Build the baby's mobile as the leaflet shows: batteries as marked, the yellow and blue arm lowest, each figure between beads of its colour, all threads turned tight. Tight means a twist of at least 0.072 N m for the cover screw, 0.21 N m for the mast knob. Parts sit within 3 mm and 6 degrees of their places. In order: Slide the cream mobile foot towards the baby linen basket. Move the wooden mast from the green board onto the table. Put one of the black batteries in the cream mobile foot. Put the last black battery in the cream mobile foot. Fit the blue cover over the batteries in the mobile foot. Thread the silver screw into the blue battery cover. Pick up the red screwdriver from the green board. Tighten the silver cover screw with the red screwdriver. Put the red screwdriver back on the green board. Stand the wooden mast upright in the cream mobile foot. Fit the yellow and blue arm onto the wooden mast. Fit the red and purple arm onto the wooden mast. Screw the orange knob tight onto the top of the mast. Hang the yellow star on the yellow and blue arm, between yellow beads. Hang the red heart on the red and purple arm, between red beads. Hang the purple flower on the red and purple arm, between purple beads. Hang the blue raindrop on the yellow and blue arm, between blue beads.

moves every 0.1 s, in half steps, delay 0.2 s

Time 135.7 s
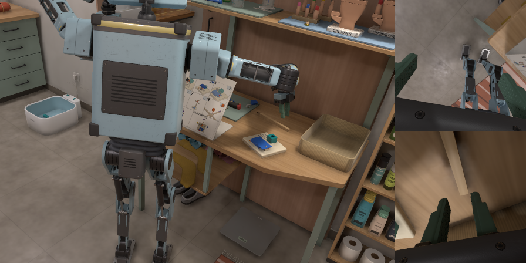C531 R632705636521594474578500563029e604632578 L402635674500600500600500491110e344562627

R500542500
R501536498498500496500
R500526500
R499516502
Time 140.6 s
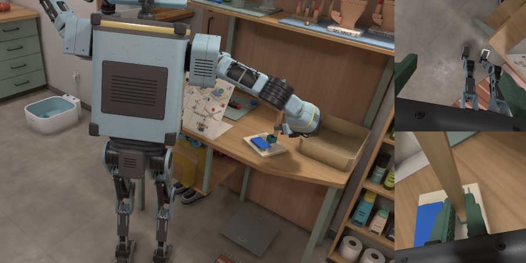C531 R611694591458550576588500548015e582619519 L402635674500600500600500491110e344562626

hold
hold
hold
R498500506
R497502512e497512498
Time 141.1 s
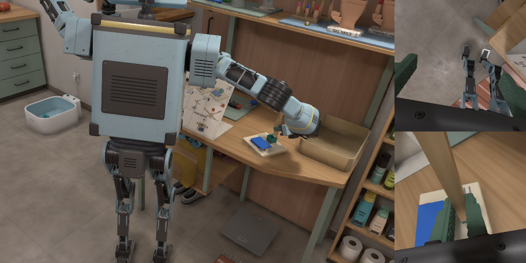C531 R611694591459550576588500548015e580620518 L402635674500600499600500491110e344562627

R495504518e493518496
R494504520501500498500e497516501
R494502520e497512501
R495502516e497512498
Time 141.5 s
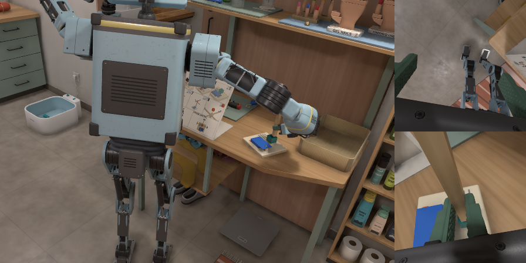C531 R610695593459550576588500548015e580622517 L402635674500600500600500491110e344562627

Re498508499
hold
hold
hold
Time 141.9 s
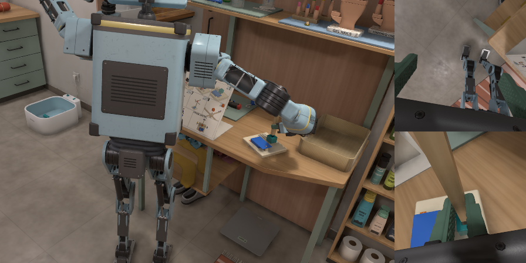C531 R609695596459550576588499548015e579624517 L402635674500600499600500491110e344562627

R500502500e498508499
R500506500e497514498
R499512502e497522501
R499518502498498499500e496520500
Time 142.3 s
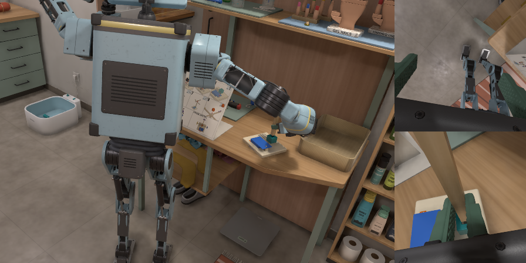C531 R609695596459550576588499548015e579625517 L402635674500600499600500491110e344562627

R499522502e498520503
R500526500
R499530502
R499526502e495528504
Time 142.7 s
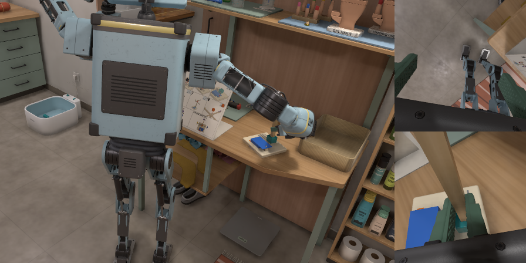C531 R609700596458551575587499549015e579630518 L402635674500600499600500491110e344562627

R499520502e492532502
R499514502e493524500
R499506502
hold
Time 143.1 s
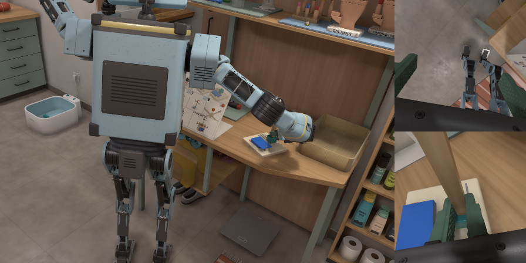C531 R609704596459551575587499549015e578634518 L402635674500600499600500491110e344562627

hold
hold
hold
R499504502500500500519
hold
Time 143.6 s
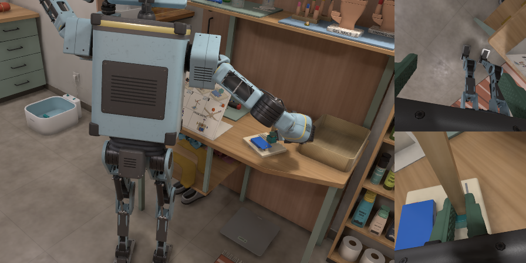C531 R609704596458551575587499549015e578635518 L402635674500600499600500491110e344562627

R499502502
hold
R501498498
R503496495
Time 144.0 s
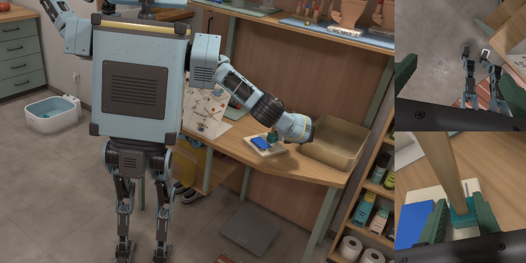C531 R609705596458551575587499549034e578636518 L402635674500600499600500491110e344562627

R509490486
R514482474
R527476468497498498500
R546472472491496492500
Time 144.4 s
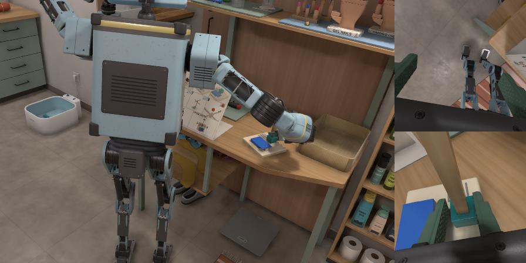C531 R610704595458551575587499549034e577635518 L402635674500600499600500491110e344562627

R564472493484490485507
R573474522475482480500
R566476556468478480500
R546482581465478485500
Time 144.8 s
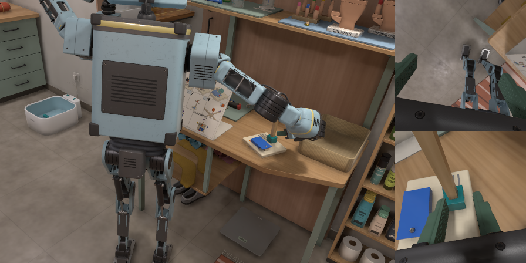C531 R621697590459561568584497554041e585627524 L402635674500600500600500491110e344562627

R518488599467478489500
R490492607471480494500
R470496608476484497500
R458498608481486497500
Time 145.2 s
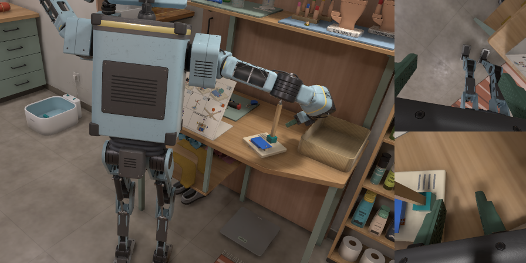C531 R629694608457579544574503567041e598618544 L402635674500600499600500491110e344562627

R452500607484488495500
R446502605488492493500
R441502602493494493500
R435502599495496492500
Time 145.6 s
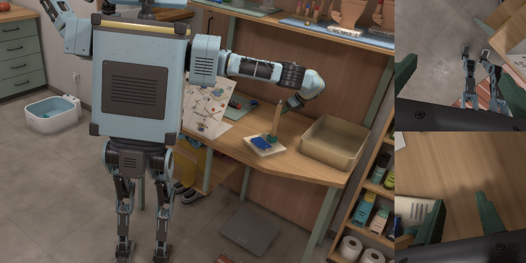C531 R619694632455585527567511574041e604616560 L402635674500600499600500491110e344562627

R432506597496496491500
R429506597499498490500
R426506595501498491500
R423506593501498491500
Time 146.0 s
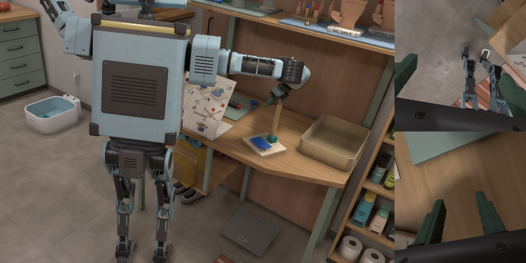C531 R607695650459589522565511575041e605616571 L402635674500600500600500491110e344562627

R418508590503498492500
R415508586503496495500e490502584
R415508583502496497500
R413506585504496498500
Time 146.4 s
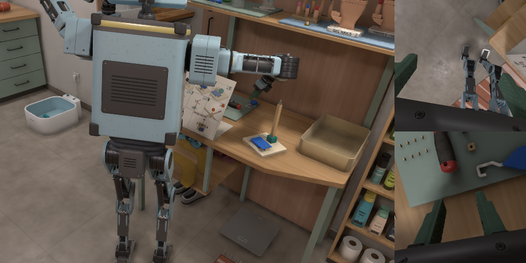C531 R587697673465591522564506576041e604618591 L402635674500600499600500491110e344562627

R409510580504494500500
R408510579506494502500
R409508577508494503500
R412508572508492503500e461508577
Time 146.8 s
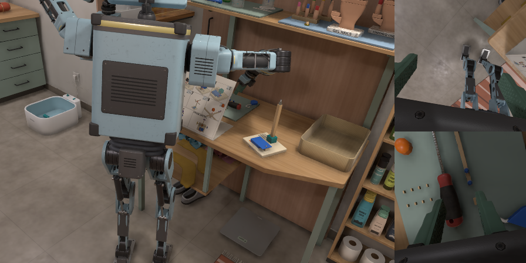C531 R568698691465591523561504579041e599620609 L402635674500600500600500491110e344562627

R424506561508494503500
R445504543506496502500
R469504523503498502500
hold
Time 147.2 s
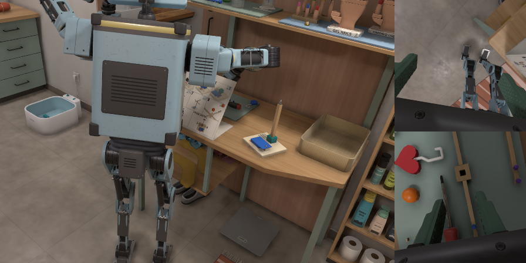C531 R551700705462589526557500582041e591622623 L402635674500600499600500491110e344562627

hold
hold
R500500500
R496504502
